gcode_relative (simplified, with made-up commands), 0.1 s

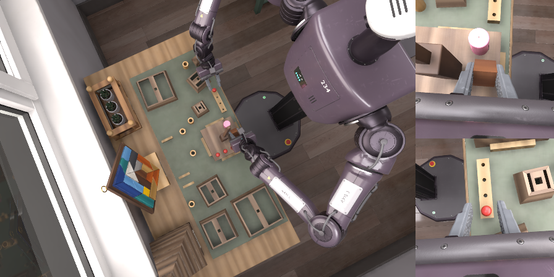R 325 -248 99, 0 56 -83, 100 0 -1, 37. L 338 -1 89, 3 -60 -80, -100 0 -4, 31. Base. Camera 520 84 1191, -5 -11 -99, -90 44 0

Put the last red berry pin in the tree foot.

T1 G91 G1 X0.0 Y1.2 Z-11.2
T2 G91 G1 X-0.2 Y0.2 Z-0.9 A-0.7 B-0.9 C0.0 S0.3
